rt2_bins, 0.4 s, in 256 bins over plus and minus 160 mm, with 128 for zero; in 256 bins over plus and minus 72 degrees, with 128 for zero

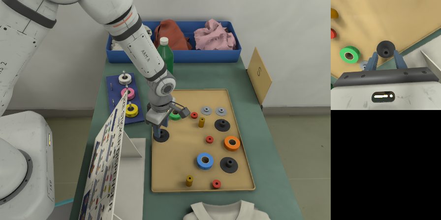R 525 87 44, 0 0 -100, -76 -65 0, 43. Base. Camera 365 -398 720, 22 62 -75, 95 -32 1

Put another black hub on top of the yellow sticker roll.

0 128 127 112 128 128 128 184 128 128 128
